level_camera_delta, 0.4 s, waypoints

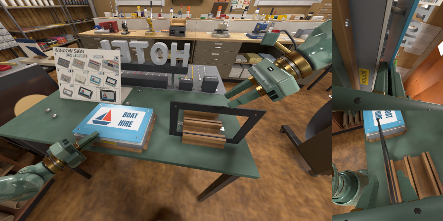R 196 208 264, -64 76 11, 16 0 99, 36. L -286 387 254, 60 2 80, 0 -100 2, 3. Base. Head 0 44. Camera 448, 0 70 72, 100 0 0

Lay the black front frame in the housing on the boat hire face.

R501541499500499500500 L501498500498500500497 B500500500
